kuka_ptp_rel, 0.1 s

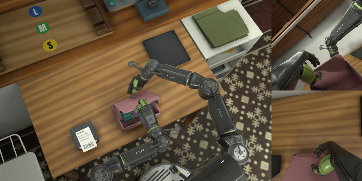R joints 93 28 -103 55 -62 68 -107, 610 -121 106, -31 75 -58, 56 -35 -75, 34, tips 15 22 124, 24 72 125, 7 71 125, -10 41 66, -22 39 59. L joints 90 14 -92 121 7 -90 91, 489 -82 246, 67 -19 -72, -69 21 -70, 25, tips 15 -27 124, 24 -67 125, 6 -67 125, -10 -40 66, -21 -39 59. Torso joints 386. Base. Camera 241 292 1526, 24 -29 -93, -66 -75 6

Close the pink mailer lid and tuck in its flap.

R: PTP_REL {A1 0.07, A2 0.52, A3 -0.13, A4 1.22, A5 -0.24, A6 -0.42, A7 0.61}
R: GRIP(34.5)
L: PTP_REL {A1 -0.28, A2 -0.09, A3 -0.23, A4 -0.63, A5 -0.38, A6 0.54, A7 0.06}
L: GRIP(17.2)
L: SET_thumb({thumb_x -1.0, thumb_y 5.8, thumb_z 1.2})
L: SET_index({index_x 1.0, index_y -0.1, index_z 0.8})
L: SET_middle({middle_x -0.1, middle_y 1.2, middle_z 1.2})
L: SET_ring({ring_x 0.0, ring_y 1.0, ring_z 3.0})
L: SET_little({little_x 1.0, little_y 0.0, little_z 2.0})
